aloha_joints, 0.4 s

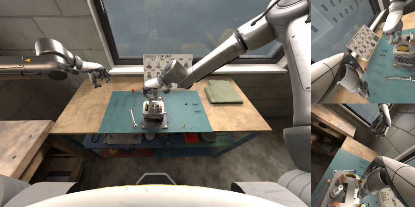R joints 109 41 -129 112 9 -5 96, 555 32 211, 2 3 -100, 33 94 3, 5, tips 17 35 122, 19 65 123, 7 47 74, -10 44 66. L joints 85 89 -90 129 77 -40 31, 581 286 297, 0 0 -100, -81 58 0, 13, tips 16 -30 123, 18 -72 124, 7 -47 80, -11 -44 71. Torso joints 825. Base. Head 0 50. Camera 133 0 669, 64 0 -77, 0 -100 0
[1.484, 1.560, -1.563, 2.258, 1.339, -0.690, 0.543, 0.13, 0.016, -0.030, 0.123, 0.018, -0.072, 0.124, 0.007, -0.047, 0.080, -0.011, -0.044, 0.071, 1.909, 0.723, -2.252, 1.960, 0.162, -0.079, 1.677, 0.04, 0.017, 0.035, 0.122, 0.019, 0.065, 0.123, 0.007, 0.047, 0.074, -0.010, 0.044, 0.066, 0.825, 0.000, 0.000, 0.000, -0.002, 0.873]

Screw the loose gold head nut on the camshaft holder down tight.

[1.483, 1.561, -1.563, 2.258, 1.339, -0.690, 0.542, 0.12, 0.016, -0.030, 0.123, 0.018, -0.072, 0.124, 0.007, -0.047, 0.080, -0.011, -0.044, 0.071, 1.832, 0.622, -2.192, 1.551, -0.074, 0.715, 1.293, 0.05, 0.017, 0.037, 0.121, 0.019, 0.064, 0.123, 0.006, 0.047, 0.080, -0.010, 0.044, 0.071, 0.825, 0.000, 0.000, 0.000, -0.001, 0.873]
